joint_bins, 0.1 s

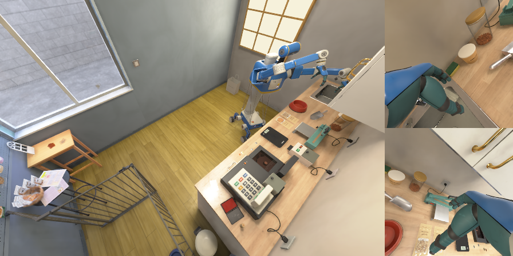R joints 129 42 -70 81 -85 98 -111, 509 43 1326, 0 0 -100, 100 0 0, 96, tips 15 -12 123, 21 106 124, 4 106 125. L joints 12 85 15 99 75 -83 22, 519 518 1087, 0 0 -100, -98 -21 0, 71, tips 16 -6 126, 21 -91 127, 4 -95 126. Torso joints 566. Base. Camera 1324 -1335 2100, -61 13 -79, 25 97 -3

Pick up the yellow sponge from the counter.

128 128 128 128 128 128 128 255 128 128 128 128 128 128 128 128 128 154 120 103 114 116 128 131 226 128 128 128 128 128 128 128 128 128 128 128 128 128
